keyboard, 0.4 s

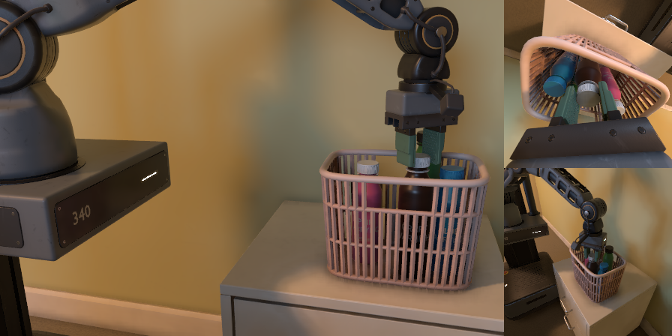R 255 200 762, 0 100 -1, -97 0 -26, 34. Camera 408, -1 27 96, 100 4 0

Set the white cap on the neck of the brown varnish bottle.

> a1 f1 e48 x34
